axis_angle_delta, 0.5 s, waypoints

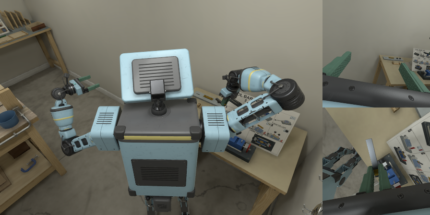R 289 -366 305, 8 15 -99, 55 -83 -9, 11. L 362 434 424, 68 -72 -9, -73 -69 -1, 110. Base. Camera -614 -67 1125, 72 7 -69, 5 -100 -5

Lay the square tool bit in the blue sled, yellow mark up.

right position: 0.1 0.0 0.0; rotation: -0.55 0.83 0.13 0.1; gripper: 0.0
left position: 0.1 0.0 0.0
base: 0.4 7.5 -10.6
